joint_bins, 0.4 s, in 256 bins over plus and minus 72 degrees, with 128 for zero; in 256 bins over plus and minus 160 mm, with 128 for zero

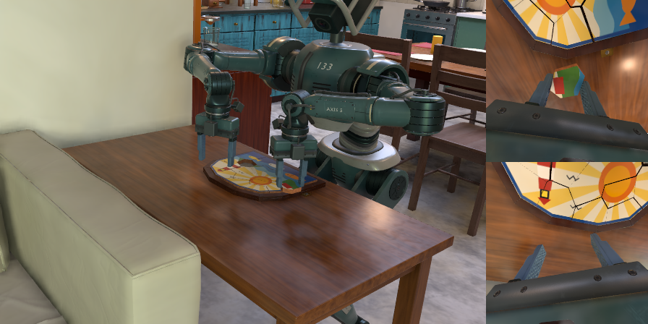R joints 95 8 -94 83 -84 88 -135, 460 29 85, 0 0 -100, -49 87 0, 80. L joints 101 60 -102 129 93 -84 -44, 351 220 67, 0 0 -100, -93 37 0, 49. Torso joints 219. Base. Camera 1195 1204 605, -54 -77 -35, -83 56 5

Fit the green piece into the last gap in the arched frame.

131 131 130 115 130 133 112 184 128 95 129 116 132 132 154 101 127 128 128 128
